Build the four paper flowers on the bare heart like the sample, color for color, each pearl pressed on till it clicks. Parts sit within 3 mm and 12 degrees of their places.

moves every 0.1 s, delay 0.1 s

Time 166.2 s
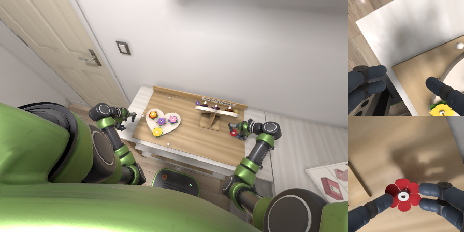C559 R599689324487598514578519441034t500474629i512525631m488525631e568654239 L426674336500600500572500569053t500536633i512466634m488465635e453655256

R437497479500495498500
R436497484499495497500
R436497487499494497500
R435496490499494497500
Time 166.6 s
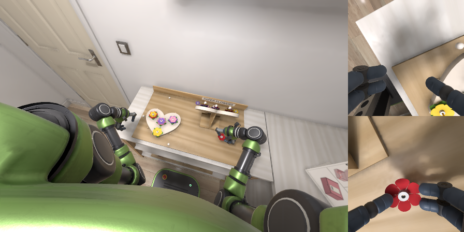C559 R580688319490599513582516445034t500474629i512525631m488525631e560655230 L427674336500600500572500569053t500536633i512466634m488465635e453655257

R434496492499494498500
R434495494499495498500
R434495496499495498500
R434495498499494498500
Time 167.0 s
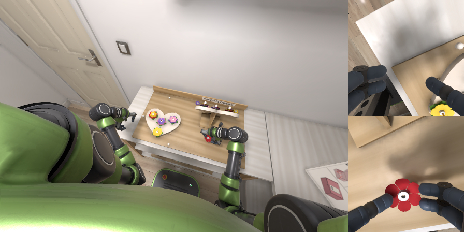C559 R557687316493599511586512450034t500474629i512525631m488525631e557655221 L427674336500600500572500569053t500536633i512466634m488465635e453655257

R434495499498494499500
R434494501498493499500
R435494503498493499500
R434494504498493499500
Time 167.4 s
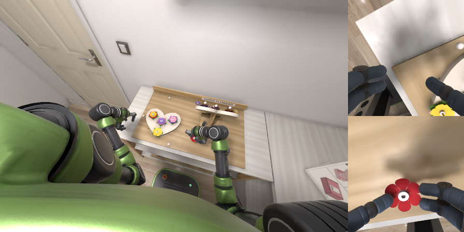C559 R530685316495600508590508458034t500474629i512525631m488525631e559655223 L427674336500600500572500569053t500536633i512466634m488465635e453655257

R434494504498494499500
R434493505498494499500
R435494506498493499500
R435494506498493499500
